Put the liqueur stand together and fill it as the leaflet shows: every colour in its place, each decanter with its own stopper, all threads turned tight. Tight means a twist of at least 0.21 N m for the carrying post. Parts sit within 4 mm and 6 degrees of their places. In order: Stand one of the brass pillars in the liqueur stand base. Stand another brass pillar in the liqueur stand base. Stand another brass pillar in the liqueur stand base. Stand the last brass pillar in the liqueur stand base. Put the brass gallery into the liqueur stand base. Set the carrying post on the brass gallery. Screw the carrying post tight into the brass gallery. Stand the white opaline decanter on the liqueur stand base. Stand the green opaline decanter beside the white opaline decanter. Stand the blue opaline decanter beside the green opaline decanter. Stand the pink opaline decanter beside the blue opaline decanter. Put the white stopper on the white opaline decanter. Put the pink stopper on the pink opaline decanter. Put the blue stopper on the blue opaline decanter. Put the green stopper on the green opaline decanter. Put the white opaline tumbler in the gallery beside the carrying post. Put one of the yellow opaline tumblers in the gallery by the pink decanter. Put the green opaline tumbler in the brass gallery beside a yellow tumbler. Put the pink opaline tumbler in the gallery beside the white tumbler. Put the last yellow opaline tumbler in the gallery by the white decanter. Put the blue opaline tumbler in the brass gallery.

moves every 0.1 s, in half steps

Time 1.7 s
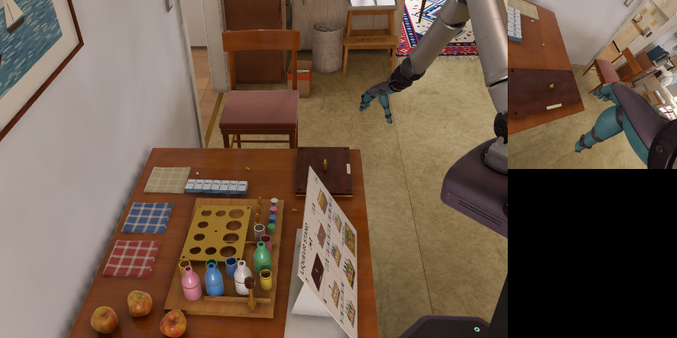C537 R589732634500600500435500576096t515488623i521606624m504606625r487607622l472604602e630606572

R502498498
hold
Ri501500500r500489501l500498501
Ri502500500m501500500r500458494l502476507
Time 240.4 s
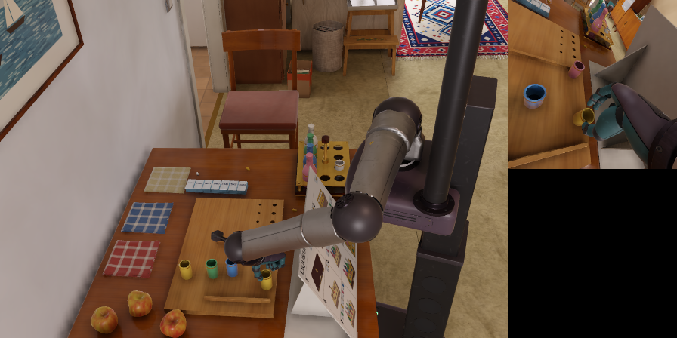C537 R492776501500600500557500582031t515523624i524569625m506570625r490540566l479539560e544672444

R502530502t500503500i500499500m500499500r500500499
R502514502t500507498i499498499m500498498r500500497l500500498
Rt501511497i499497499m500497498
Rt500509498m500495499r500500497l501500497
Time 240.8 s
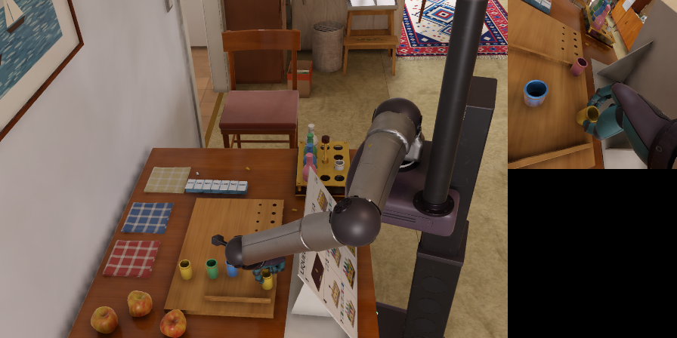C537 R492779501500600500557500582027t515526624i523568625m506569624r490540564l479539558e543676445

Rt500508498i500495499m500495499r500500497
Rl501500498
Rt500509498r500500497l500500498
Rl500500498
R502496500m500495499r500500497l500500498
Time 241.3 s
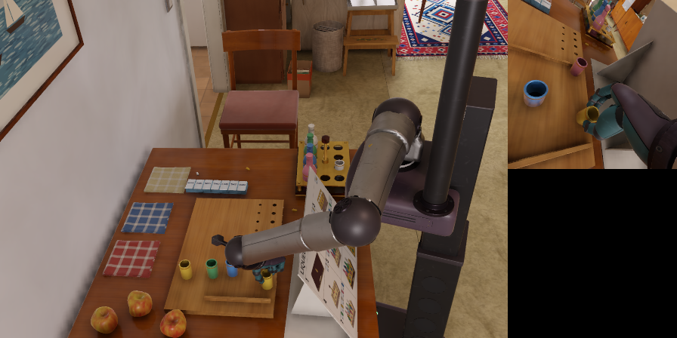C537 R492779501500600500557500582027t515526624i524567625m506568625r491540560l479540554e543676445

R502476502
R502450504t501509498r499501498l500501498
R501416512500498500500
R500394520e517436493
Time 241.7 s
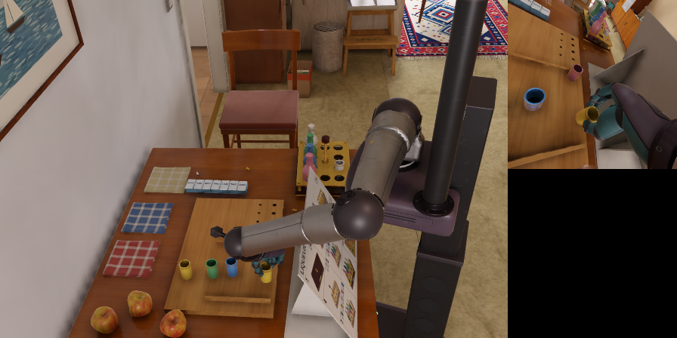C537 R492770502500600500557500583027t515526624i524567625m506568625r490540558l479541552e544670444

R499384536500496500500t501510498m500494498r500501499l500501499
R498384552500494500500
R500390570500492500500
R501402586502490500500r500501499l500501499e491446511
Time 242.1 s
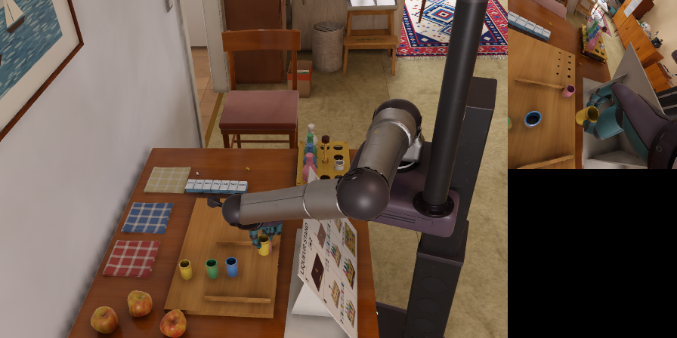C537 R492750511500600500553500585027t515526624i524567625m506568625r490541557l478541552e546657444

R504418603502488500500e481460515
R507432613502488500500
R512448621500486500500r499502500
R518460626500486500500
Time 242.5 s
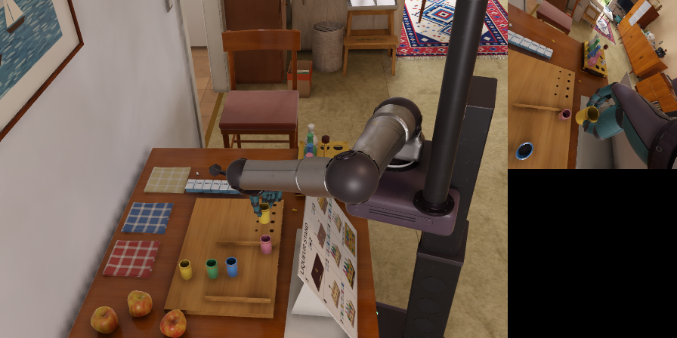C537 R493738531500600500547500589027t515526624i524567625m506568625r490543556l478542551e541650448

R524472628500486500500
R530480627502486500500e440478545
R538488625502484500500e438478551
R544494626502484500500e433474561
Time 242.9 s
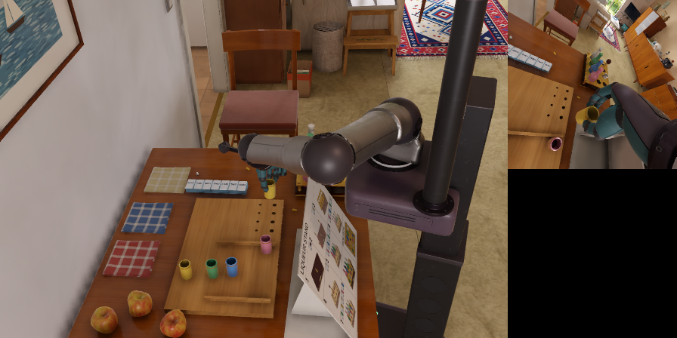C537 R498735553500600500538500592027t515526624i524567625m506568625r489543556l478542551e530644456

R552496625502484500500e430462575
R557498623502486500500e427454591
R563498617502486500500e431442609
R569500614500484500500e435428633
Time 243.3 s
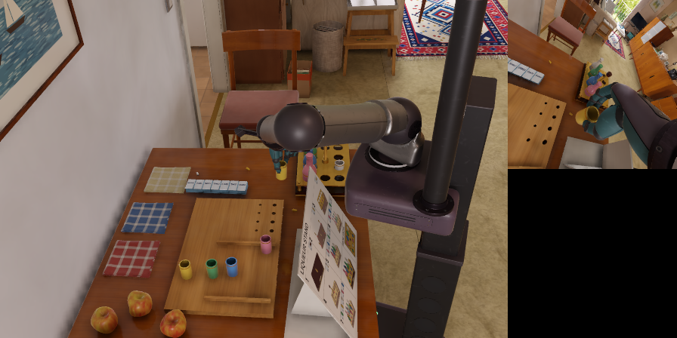C537 R508735574501600500530500595027t516526624i524567625m506568625r489543556l478542551e517636472

R576500610500484502500
R582500609500484502500
R584500601502486502500
R585500595502486500500
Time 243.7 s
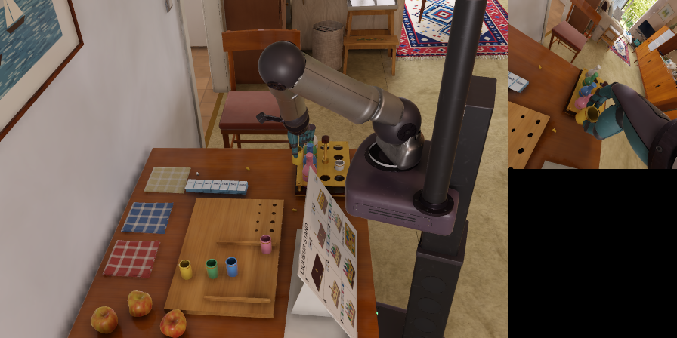C537 R521735592500600499520501598027t516526624i524567625m506568625r489543556l478542551e510618505

R585504587502488500500e542426710
R586514583502486500500e551454697
R582536575500488502500e543490688
R575564564500488502500e534526683
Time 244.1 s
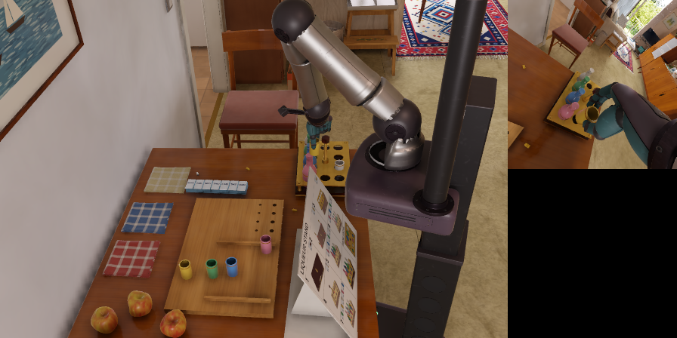C537 R536739607501600500512500599027t516526624i524567625m506568625r489543556l478542551e518608540

R562590549500492502500
R549608536500494500500
R534608521500496500500
R521600512
